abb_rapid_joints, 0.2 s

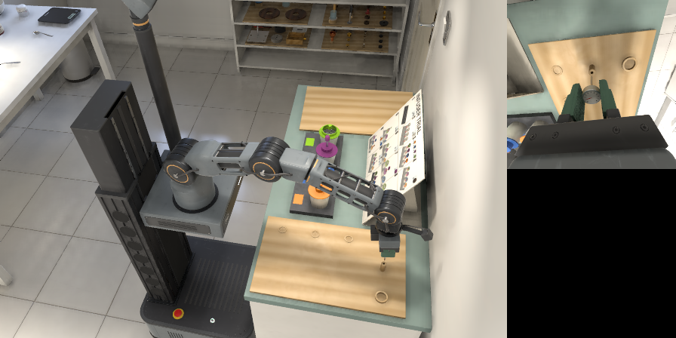R joints 11 62 44 1 67 -17, 695 -119 130, 11 0 -99, 9 -100 1, 27. Torso joints 480. Base. Camera 566 -885 1268, -21 65 -73, 97 23 -8
MoveAbsJ [10.9,62.2,44.3,1.2,67.5,-16.7], vmax, fine, tool0;
g_MoveTo 26.7;
Set_torso [480.0];
Set_base [0.0,0.0,0.0];

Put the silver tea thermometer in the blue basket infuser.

MoveAbsJ [9.4,55.0,51.0,1.0,68.1,-15.1], vmax, fine, tool0;
g_MoveTo 21.8;
Set_base [-0.2,0.0,0.0];
